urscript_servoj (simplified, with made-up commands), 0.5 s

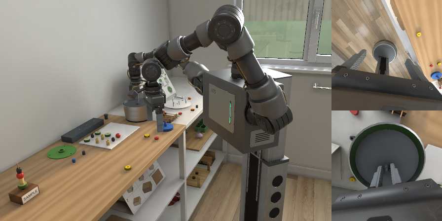R joints -14 111 -16 69 -69 30 90, 309 -780 118, 0 0 -100, 28 96 0, 22. L joints 154 -2 -138 105 -26 52 -162, 454 55 301, 0 0 -100, 0 -100 0, 110. Torso joints 727. Base. Camera 769 1078 743, -31 -88 -34, -94 35 -4
right: servoj([-0.2405, 1.9442, -0.2732, 1.1983, -1.2014, 0.5248, 1.5736])
right: rq_move(205)
left: servoj([2.6925, -0.0271, -2.4098, 1.8276, -0.4540, 0.9028, -2.8189])
left: rq_move(0)
set_torso([0.727])
set_base([0.000, 0.000, 0.0000])

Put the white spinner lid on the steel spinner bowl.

right: servoj([-0.0504, 2.0467, -0.5514, 1.1802, -1.1849, 0.6652, 1.3790])
right: rq_move(130)
left: servoj([2.6943, -0.0308, -2.4058, 1.8261, -0.4548, 0.9049, -2.8148])
set_base([0.000, 0.000, 0.0004])
